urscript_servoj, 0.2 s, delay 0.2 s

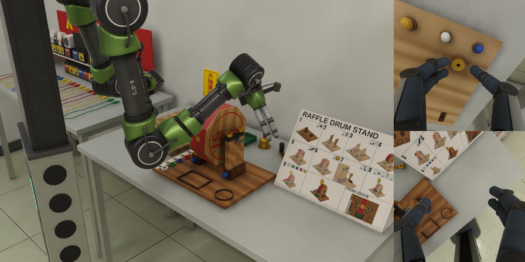R joints 6 0 126 34 -94 108, 516 -216 323, 34 -13 -93, -34 -94 1, 101, tips 0 -60 145, 12 58 147, -12 58 147. L joints 41 12 68 -41 -76 -91, 383 573 57, 0 0 -100, -51 86 0, 36, tips 0 27 145, 12 -25 146, -12 -26 147. Torso joints 795. Base. Camera -217 -1250 905, 39 82 -43, 90 -44 -3
servoj([0.1017, -0.0055, 2.2022, 0.5876, -1.6453, 1.8891]) # right
rq_move(51) # right
set_thumb([0.000, -0.060, 0.145]) # right
set_index([0.012, 0.058, 0.147]) # right
set_middle([-0.012, 0.058, 0.147]) # right
servoj([0.7105, 0.2096, 1.1863, -0.7110, -1.3250, -1.5890]) # left
rq_move(182) # left
set_thumb([0.000, 0.027, 0.145]) # left
set_index([0.012, -0.025, 0.146]) # left
set_middle([-0.012, -0.026, 0.147]) # left
set_torso([0.795])
set_base([0.000, 0.000, 0.0000])

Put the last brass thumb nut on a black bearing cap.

rq_move(49) # right
set_thumb([0.000, -0.060, 0.146]) # right
set_index([0.012, 0.059, 0.147]) # right
set_middle([-0.012, 0.059, 0.146]) # right
servoj([0.7087, 0.2323, 1.1056, -0.7217, -1.3022, -1.5222]) # left
rq_move(181) # left
set_index([0.012, -0.026, 0.147]) # left
set_base([0.000, 0.000, -0.0002])
